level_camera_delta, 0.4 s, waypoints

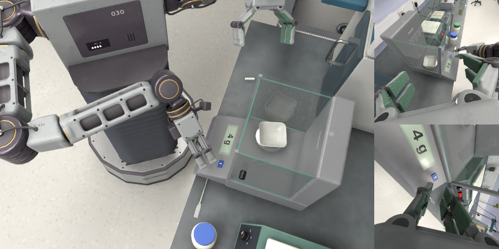R 27 917 312, 42 70 -58, 23 -70 -67, 28. L 171 703 528, 1 66 -75, -98 -16 -16, 112. Camera 1021, -2 91 41, 100 2 0

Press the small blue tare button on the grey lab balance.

R439443522500500500580 L500500501500500500500
